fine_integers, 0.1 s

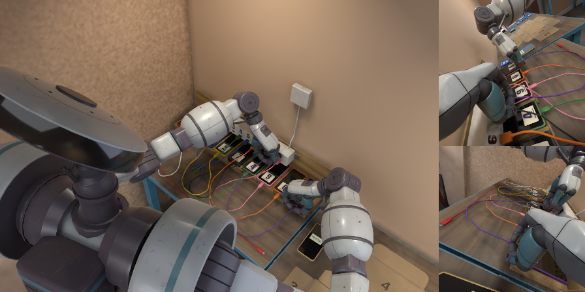R 581 -284 38, -12 8 -99, 30 95 4, 0, tips 26 45 133, 27 70 136, 9 56 79. L 713 -121 98, -1 -1 -100, 25 97 -2, 0, tips 24 -48 133, 28 -66 136, 9 -54 89. Base. Camera -217 -361 1177, 62 29 -72, 41 -91 -1
58053,-28392,3842,-4575,-29750,-853,0,2638,4475,13322,2710,7016,13553,899,5566,7890,71258,-12069,9822,-3967,-31046,237,0,2405,-4784,13314,2791,-6615,13605,898,-5448,8885,0,0,0

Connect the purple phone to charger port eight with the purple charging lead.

58571,-28454,3698,-4587,-29755,-852,0,2901,6602,12087,3200,4953,12086,901,5576,7892,71473,-12190,9619,-3973,-31044,242,0,2432,-5116,13175,2786,-6219,13397,896,-5447,8874,13,-10,0
